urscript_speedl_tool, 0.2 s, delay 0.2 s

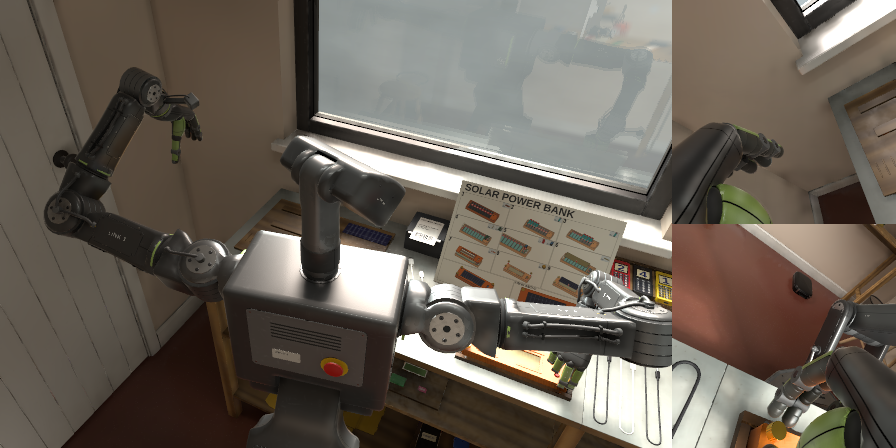R 554 956 665, -1 100 -2, -59 -3 -81, 20, tips 15 29 125, 23 64 126, 7 64 125, -10 40 66, -21 40 59. L -353 611 1073, 0 100 0, -24 0 -97, 96, tips 15 12 123, 21 -106 124, 4 -106 125, -13 -107 122, -28 -104 102. Base. Camera 1006, 2 62 79, 100 -3 0

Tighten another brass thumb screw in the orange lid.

speedl(in_tool([-0.008, 0.002, -0.002, -0.03, 0.02, 0.02]), a=5) # right
rq_move(238) # right
set_thumb([0.000, 0.010, 0.000]) # right
set_index([0.000, -0.014, 0.001]) # right
set_middle([0.000, -0.017, 0.000]) # right
set_ring([0.000, 0.000, 0.000]) # right
set_little([0.000, 0.000, 0.000]) # right
speedl(in_tool([0.000, 0.000, 0.000, 0.00, 0.00, 0.00]), a=5) # left
rq_move(0) # left
set_thumb([0.000, 0.000, 0.000]) # left
set_index([0.000, 0.000, 0.000]) # left
set_middle([0.000, 0.000, 0.000]) # left
set_ring([0.000, 0.000, 0.000]) # left
set_little([0.000, 0.000, 0.000]) # left
set_base([0.000, 0.000, 0.00])
